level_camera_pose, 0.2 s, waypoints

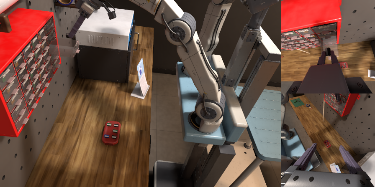R 139 352 1106, -45 73 -51, -75 0 66, 80. L -215 419 792, -53 84 -8, 6 13 99, 17. Camera 1129, 7 66 75, 99 -10 0
R535588526455573449425500566080 L446605448447584492506513599017

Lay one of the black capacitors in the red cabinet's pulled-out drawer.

L442605448446584492506513599012
